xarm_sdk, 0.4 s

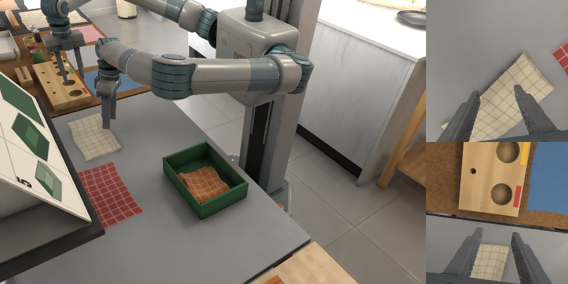R 626 -344 922, -1 1 -100, -100 1 1, 50. L 585 -104 850, 17 2 -99, 57 81 11, 60. Base. Camera 826 875 1549, -45 -63 -64, -83 55 4
right.set_servo_cartesian([626.1, -343.6, 922.4, 179.5, 0.4, -90.3])
right.set_gripper_position(334)
left.set_servo_cartesian([584.8, -103.9, 850.5, 173.5, 7.3, 144.1])
left.set_gripper_position(400)
base.move(0.0, 0.0, 0.0)

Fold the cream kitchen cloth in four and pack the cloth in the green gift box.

right.set_servo_cartesian([626.0, -343.6, 922.2, 179.7, 0.2, -90.4])
left.set_servo_cartesian([593.3, -127.0, 834.2, 177.9, 3.6, 163.9])
left.set_gripper_position(446)
base.move(-0.1, 0.0, 0.0)
